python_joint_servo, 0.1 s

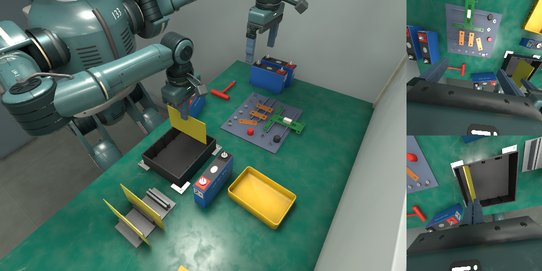R joints 97 11 -91 96 -83 90 -99, 400 31 960, -1 0 -100, 7 -100 0, 1. L joints 112 51 -92 89 -76 105 -141, 480 290 1080, 0 -1 -100, 0 -100 1, 110. Torso joints 355. Base. Camera 791 -312 1425, -47 49 -73, 76 65 -4
right.servo_j([1.693, 0.188, -1.586, 1.675, -1.444, 1.563, -1.731])
right.gripper.move(0.001)
left.servo_j([1.949, 0.898, -1.609, 1.554, -1.327, 1.830, -2.455])
left.gripper.move(0.110)
torso.move(0.355)
base.move(0.000, 0.000, 0.000)

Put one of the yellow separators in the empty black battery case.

right.servo_j([1.683, 0.190, -1.599, 1.690, -1.468, 1.549, -1.727])
right.gripper.move(0.000)
